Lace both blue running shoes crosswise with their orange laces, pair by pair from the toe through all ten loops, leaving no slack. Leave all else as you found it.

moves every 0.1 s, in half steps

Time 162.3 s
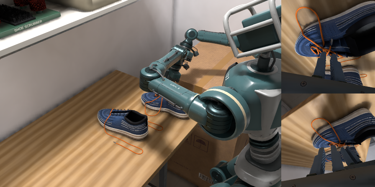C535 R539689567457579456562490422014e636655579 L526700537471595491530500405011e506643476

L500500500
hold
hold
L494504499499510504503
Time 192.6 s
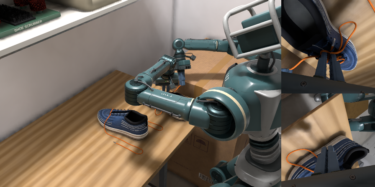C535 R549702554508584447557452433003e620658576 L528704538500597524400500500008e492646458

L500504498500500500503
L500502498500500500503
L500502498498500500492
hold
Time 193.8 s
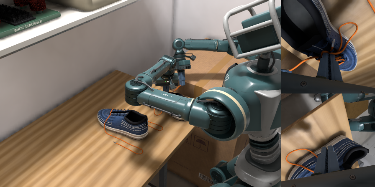C535 R549702554508584447557452433003e620658576 L528704538500597523400500500002e492646458

hold
hold
hold
hold
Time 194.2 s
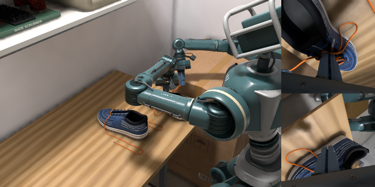C535 R549702554508584447557452433003e620658576 L528704538500597523400500500002e492646458

L500496500
L500494500
L500494500
L500494500
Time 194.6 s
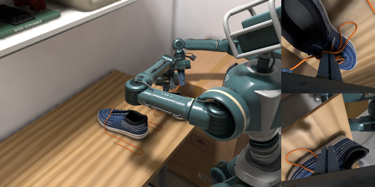C535 R549702554508584447557452433003e620658576 L528703538500597523400500500002e492645458

hold
L500498500500500500510
L500500500500500500506
hold
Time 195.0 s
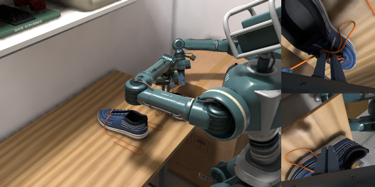C535 R549702554508584447557452433003e620658576 L528703538500597523400500500008e492645458

hold
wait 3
L500498500
L500496500
hold
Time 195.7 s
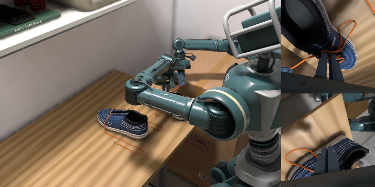C535 R549702554508584447557452433003e620658576 L528703538500597523400500500007e492645458

L500498500
hold
hold
L496488491502514488540
L491480480501532474540
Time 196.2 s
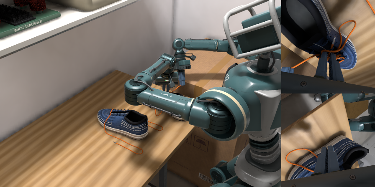C535 R550702554508584447557452433003e620658576 L528702537504597524400503504008e491645457

L485484469501546464540
L485494463500556457540
L483498460500560455536
L485498463502556458500e497530485
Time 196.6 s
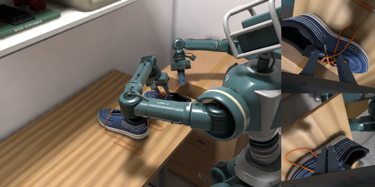C535 R549702554508584447557452433003e620658576 L524699530540590515414531541044e487653447

L492506476501538472500e502520500
L499514492501520486500
hold
L502504500
